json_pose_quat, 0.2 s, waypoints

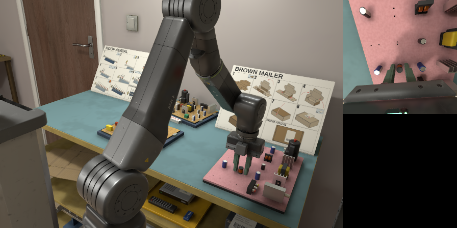R 496 -156 32, 0 0 -100, 1 -100 0, 26. Base. Camera -286 -362 568, 77 49 -41, 54 -84 3
{"arm": {"position": [0.496, -0.156, 0.032], "rotation": [0.000, 1.000, 0.004, 0.000], "gripper": 0.026}, "base": [0.000, 0.000, 0.000]}

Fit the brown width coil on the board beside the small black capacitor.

{"arm": {"gripper": 0.019}}
